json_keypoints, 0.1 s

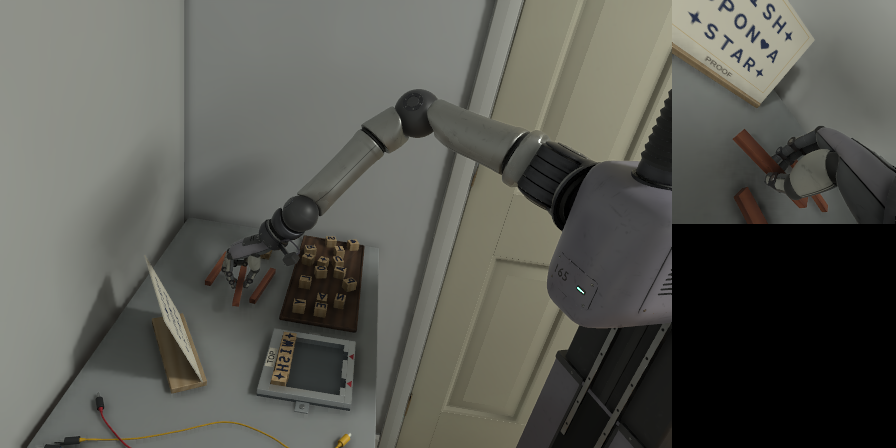R 544 -392 843, 5 -2 -100, 96 -29 6, 9, tips 13 27 105, 20 48 106, 5 49 105, -8 34 51. Base. Camera 681 500 1495, -30 -82 -48, -95 27 14
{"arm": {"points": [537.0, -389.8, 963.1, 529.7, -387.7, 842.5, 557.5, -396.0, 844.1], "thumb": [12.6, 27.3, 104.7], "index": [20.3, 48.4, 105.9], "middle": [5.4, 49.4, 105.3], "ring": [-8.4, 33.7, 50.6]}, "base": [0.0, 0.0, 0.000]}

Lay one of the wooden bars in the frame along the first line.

{"arm": {"points": [528.1, -370.4, 976.4, 525.0, -369.5, 856.0, 544.1, -375.4, 857.2], "thumb": [13.7, 36.9, 101.9], "index": [19.0, 42.8, 104.0], "middle": [5.1, 46.3, 103.8], "ring": [-8.4, 34.2, 48.9]}}
